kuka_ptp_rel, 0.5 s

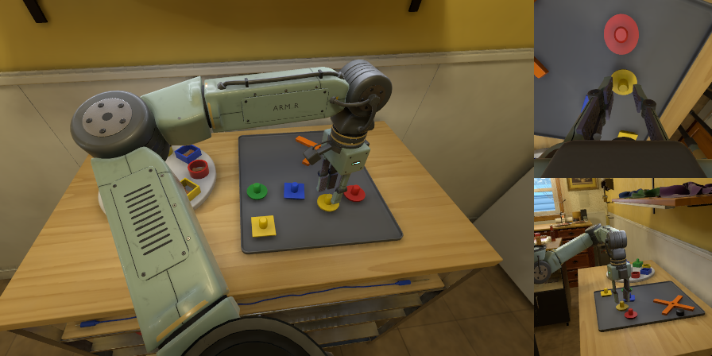R joints -32 108 78 117 -111 -92 -10, 586 -206 929, 0 0 -100, -98 -22 0, 32. Torso joints 615. Base. Head -7 45. Camera 236 -10 1347, 70 -9 -71, -13 -99 0

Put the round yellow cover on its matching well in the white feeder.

PTP_REL {A1 0.13, A2 -1.37, A3 1.84, A4 1.04, A5 2.05, A6 1.16, A7 -0.56}
GRIP(14.3)
